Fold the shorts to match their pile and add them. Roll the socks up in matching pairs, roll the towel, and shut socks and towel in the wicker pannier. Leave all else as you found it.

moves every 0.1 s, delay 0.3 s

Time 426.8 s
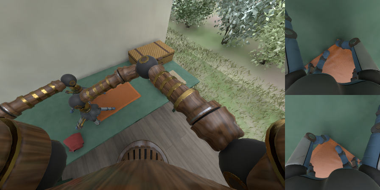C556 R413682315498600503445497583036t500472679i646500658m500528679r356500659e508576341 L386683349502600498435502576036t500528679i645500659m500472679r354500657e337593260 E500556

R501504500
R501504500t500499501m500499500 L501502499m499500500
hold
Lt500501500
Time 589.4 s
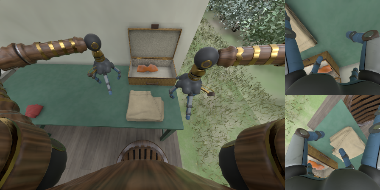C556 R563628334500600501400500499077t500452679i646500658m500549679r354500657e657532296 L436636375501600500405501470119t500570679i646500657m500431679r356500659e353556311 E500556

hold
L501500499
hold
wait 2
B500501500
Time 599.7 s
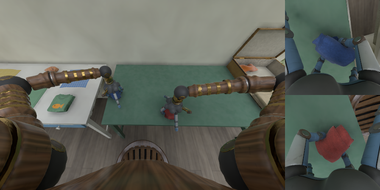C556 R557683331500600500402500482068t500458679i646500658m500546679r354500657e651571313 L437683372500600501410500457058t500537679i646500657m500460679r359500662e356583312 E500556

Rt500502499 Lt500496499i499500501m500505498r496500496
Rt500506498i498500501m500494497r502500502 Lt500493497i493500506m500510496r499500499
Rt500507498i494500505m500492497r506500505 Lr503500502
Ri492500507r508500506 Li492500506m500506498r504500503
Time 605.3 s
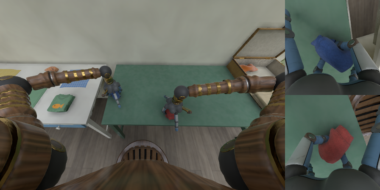C556 R557683331500600500402500482035t500473678i646500657m500528679r354500657e651571313 L437683372500600501410500457027t500522678i641500661m500476677r360500663e356584312 E500556

Rt500505500m500494499 Li492500505r499500499
Rt500505500m500494499 Li493500504
Rt500506500m500494500 Li493500504
Rt500506499m500494499
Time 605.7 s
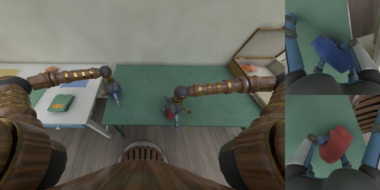C556 R557683331500600500402500482027t500478679i646500657m500524679r354500657e651571313 L437683372500600501410500457022t500521677i630500669m501479676r371500671e356584312 E500556

Rt500507499m500493499 Lr496500497
Rt500504498m500495498
Rt500507496i496500503m500490495r502500502
Rt500508496i493500506m500487494r507500506
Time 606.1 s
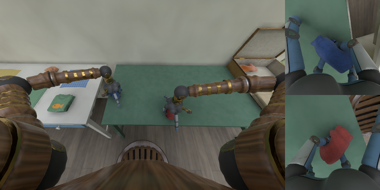C556 R557682331500600500402500482020t500481680i646500657m500521680r354500657e651571313 L437683372500600501410500457022t500521677i623500673m501479676r372500672e357584312 E500556

Ri492500506r508500507
Ri492500506r508500507
Ri492500506m500489495r508500506
Ri492500505 L500499499
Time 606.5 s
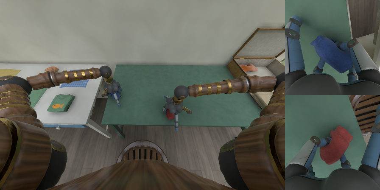C556 R557682331500600500402500482016t500484679i643500660m500519680r356500659e651571313 L437683372500600501410500457022t500521677i621500674m501479676r373500673e357584312 E500556

Ri492500505r505500503
R500500499i492500505r505500503
Ri494500504r506500503
Ri494500504r506500504
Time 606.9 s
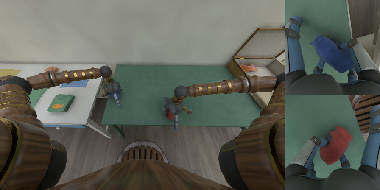C556 R557682331500600500402500482015t500484680i633500667m500519680r366500667e651571313 L437683372500600501410500457022t500521677i621500674m501479676r373500673e357584312 E500556

Ri495500503r506500504
Rr506500503
Rr502500501
Rr501500500
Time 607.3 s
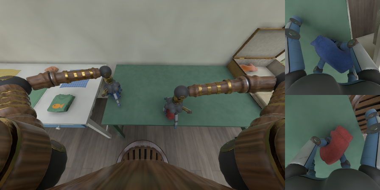C556 R557682331500600500402500482015t500484680i626500672m500519680r372500671e651571313 L437683372500600501410500457022t500521677i621500674m501479676r373500673e356584312 E500556

Rr501500500
Rr502500501
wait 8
R500499499 L500498499
R500498499 L500497499
R500497499 L500496499
R500495499 L500494499
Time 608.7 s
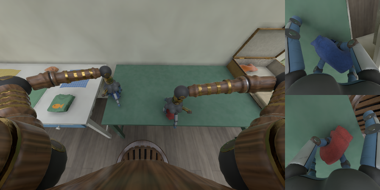C556 R557682331500600500402500482015t500484680i622500674m500519680r379500675e651571313 L437683372500600501410500457022t500521677i621500674m501479676r373500673e356584312 E500556

R500489499 L500489499
R500483499 L501483500
R500479500 L502478500
R500477501 L503476500
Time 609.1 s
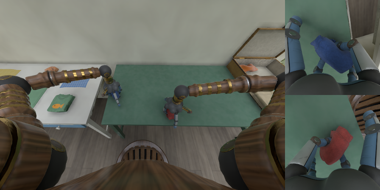C556 R557681330500600500402500482014t500484680i622500674m500518680r379500675e651570313 L437681372500600501410500457022t500520677i621500674m501479676r373500673e356583312 E500556

R500476502500497500500 L504476500500498500500e502487505
R500477503500494500500 L504478501500495500500e503487506
R501479506500490500500 L505479503500492500500
R501481507500487500500 L507480504500489500500
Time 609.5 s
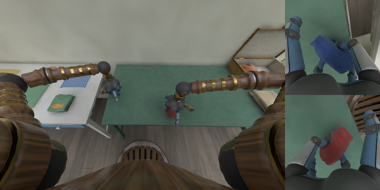C556 R557673331500600500402500482014t500484680i622500674m500518680r379500675e652564312 L438673372500600501410500457022t500520677i621500674m501479676r373500673e356579312 E500556

R502481509500485500500 L508480506500488500500
R503482511500485500500 L508481507499487500500
R504482513500485500500e497480500 L509482509500487500500
R504483514500485500500e497481500 L509483509500487500500
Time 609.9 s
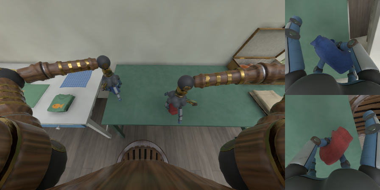C556 R557663333500600500405500468014t500484680i622500674m499518680r379500675e652555312 L440663374500600501416500446022t500520677i621500674m501479676r373500673e356574314 E500556

R504483514500485500500e498484499 L509483509500488500500
R504484514500485500500e498487499 L510483509500488500500
R504484513500485500500e498489499 L509483509500488500500
R504485512500485500500e500490498 L509485508500488499500
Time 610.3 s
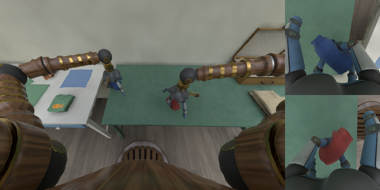C556 R559657338500600500414500450014t500485680i622500674m498518680r379500675e651546311 L443657377500600500426500433021t500520677i621500674m501479676r373500673e359571318 E500556

R504486512500485500500e499492499 L509485508500488499500
R503486512500485500500e498493500 L509485508500488500500
R503486512500485500500e497493501 L510486508500489500500
R504486512500485500500 L509487508501489500500
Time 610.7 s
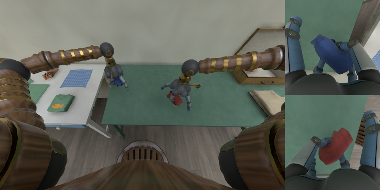C556 R560649345500600500429500429013t500485679i622500674m498517680r379500675e651540310 L448649382500600500442500419021t500520677i621500674m501479676r373500673e363569322 E500556

R504487511500485500500 L509487508501488500500
R503487511500485500500 L510487508500488500500
R503487512501485500500 L510487508500489500500e513492511
R504488512501485500500 L510487508500489500500
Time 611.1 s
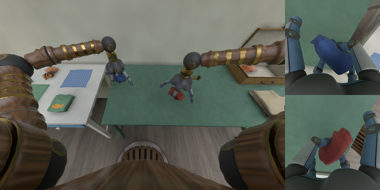C556 R562643351500600500448500415013t500485679i622500674m497517680r379500675e650537309 L452643386500600500457500410021t500520677i621500674m501479676r374500673e367566325 E500556

R504488512500485500500t500506497 L510488508500488500500
R504488512500485500500e498499502 L510489508500489500500
R503489512500485500500e498497502 L510489509501489500500
R504490511500486500500e497499503 L509490508501489500500
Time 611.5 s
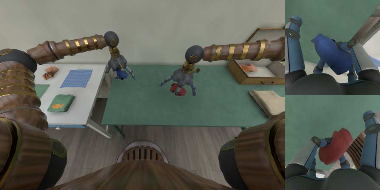C556 R563638357500600500469500405012t500485679i622500674m497517680r379500675e650536308 L456638390500600500474500403021t500520677i621500674m501479676r374500673e371563329 E500556

R502494506500492500500 L506493504
Rt500506497 L501497501500498500500
hold
hold
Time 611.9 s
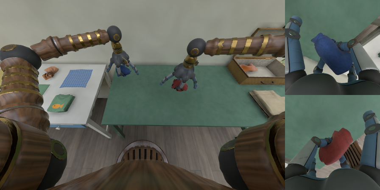C556 R565634362500600499491499400012t500485679i622500674m497517680r379500675e650534308 L461633394500600500491500400021t500520677i621500674m501479676r374500673e376561333 E500556

hold
hold
R499499499
hold
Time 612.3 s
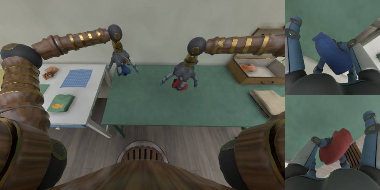C556 R565633363500600500492500400012t500486679i622500674m497517680r379500675e650534308 L461633395500600500493500400021t500520677i621500674m501479676r374500673e377560333 E500556

R499499499
hold
R499499499500499500500
hold
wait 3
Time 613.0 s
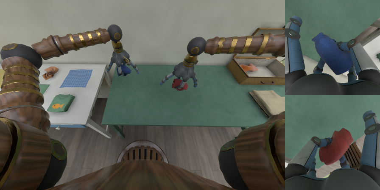C556 R565633363500600500493500400012t500486679i622500674m497517680r379500675e650534308 L461633395500600500493500400021t500520677i621500674m501479676r374500673e377560333 E500556

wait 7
B500499500
B500498500
B500497500
B500496500
B500496500
B500496500
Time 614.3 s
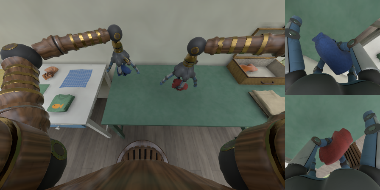C556 R565633363500600500493500400012t500486679i622500674m497517679r379500675e650534308 L461633395500600500493500400021t500520677i621500674m501479676r374500673e377560333 E500556

B500495500
B500494500
B500494500
B500494500
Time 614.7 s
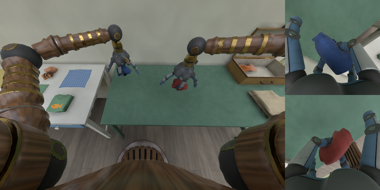C556 R565633363500600500493500400012t500486679i622500674m497517679r379500675e649534308 L461633395500600500493500400021t500520677i621500674m501479676r374500673e376560333 E500556

B500493500
B500492500
B500492500
B500491500
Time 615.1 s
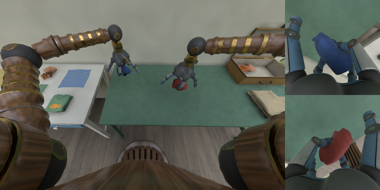C556 R565633363500600500493500400012t500486679i622500674m497517679r379500675e649534308 L461633395500600500493500400021t500520677i621500674m501479676r374500673e376560333 E500556

B500491500
B500491500
B500490500
B500490500
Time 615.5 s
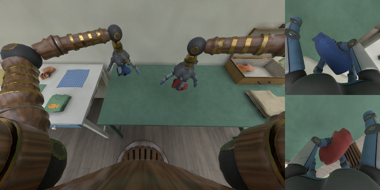C556 R565633363500600500493500400012t500486679i622500674m497517679r379500675e649534308 L461633395500600500493500400021t500520677i621500674m501479676r374500673e376560333 E500556

B500490500
B500490499
B500489500
B500489500
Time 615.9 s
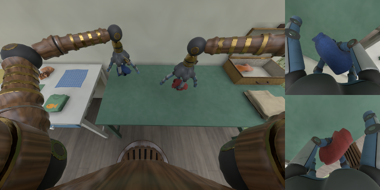C556 R565633363500600500493500400012t500486679i622500674m497517679r379500675e649534308 L461633395500600500493500400021t500520677i621500674m501479676r374500673e376560333 E500556

B500489500
B500489500
B500489500
B500489500
